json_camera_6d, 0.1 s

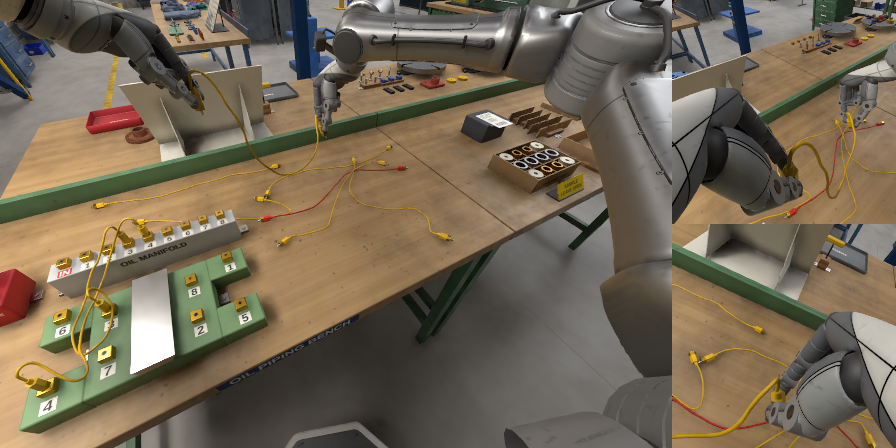R -32 -238 637, -14 84 53, -43 -53 73, 2, tips 16 37 135, 17 62 136, 7 49 67, -11 47 59. L -223 -200 410, 52 56 65, 8 72 -69, 1, tips 16 -38 135, 17 -63 136, 7 -49 67, -11 -47 60. Base. Head -9 46. Camera 538, 0 -69 -72
{"right": {"position": [-0.032, -0.238, 0.637], "rotation": [-0.894, 0.124, -0.432, -0.427, -0.534, 0.730], "gripper": 0.002, "thumb": [0.016, 0.037, 0.135], "index": [0.017, 0.062, 0.136], "middle": [0.007, 0.049, 0.067], "ring": [-0.011, 0.047, 0.059]}, "left": {"position": [-0.223, -0.200, 0.410], "rotation": [0.852, -0.409, -0.326, 0.082, 0.719, -0.690], "gripper": 0.001, "thumb": [0.016, -0.038, 0.135], "index": [0.017, -0.063, 0.136], "middle": [0.007, -0.049, 0.067], "ring": [-0.011, -0.047, 0.060]}, "base": [0.000, 0.000, 0.000], "head": [-0.152, 0.801]}

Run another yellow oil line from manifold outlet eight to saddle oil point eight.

{"right": {"position": [-0.033, -0.238, 0.635], "rotation": [-0.894, 0.125, -0.430, -0.426, -0.535, 0.730], "gripper": 0.000, "thumb": [0.020, 0.055, 0.129], "index": [0.020, 0.044, 0.129], "middle": [0.007, 0.049, 0.067], "ring": [-0.011, 0.047, 0.059]}, "left": {"position": [-0.224, -0.200, 0.408], "rotation": [0.852, -0.410, -0.327, 0.082, 0.720, -0.689], "gripper": 0.000, "thumb": [0.023, -0.056, 0.129], "index": [0.020, -0.043, 0.129], "middle": [0.007, -0.049, 0.067], "ring": [-0.011, -0.046, 0.060]}, "base": [-0.009, -0.010, 0.083], "head": [-0.152, 0.801]}
